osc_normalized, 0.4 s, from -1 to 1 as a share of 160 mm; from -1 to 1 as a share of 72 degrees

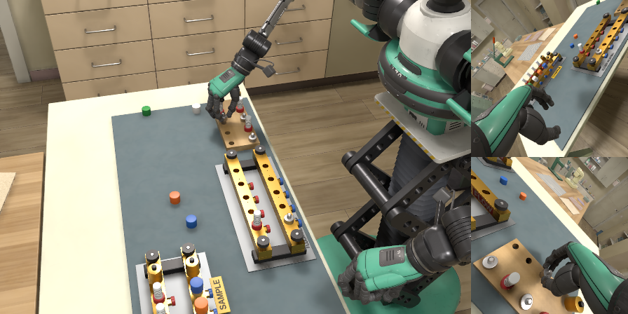R 436 -315 55, 3 -1 -100, 99 14 3, 14, tips 15 32 124, 24 60 125, 6 62 125, -10 40 64, -21 40 57. L 417 418 170, 0 -1 -100, -85 53 0, 42, tips 15 -18 124, 24 -75 126, 6 -75 125, -9 -40 66, -21 -39 60. Base. Camera 821 857 945, -26 -72 -65, -94 34 0

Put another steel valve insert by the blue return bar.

[-0.002, 0.325, 0.199, 0.000, 0.000, 0.000, 1.00, 0.001, 0.012, -0.010, 0.000, 0.000, 0.000, 0.000, 0.000, 0.000, 0.001, -0.001, -0.023, -0.002, 0.000, -0.010, 0.000, 0.000, 0.000, 0.000, 0.000, 0.000, 0.14, 0.000, 0.000, 0.000, 0.000, 0.000, 0.000, 0.000, 0.000, 0.000, 0.000, 0.000, 0.000, 0.000, 0.000, 0.000, 0.000, 0.000, 0.000]
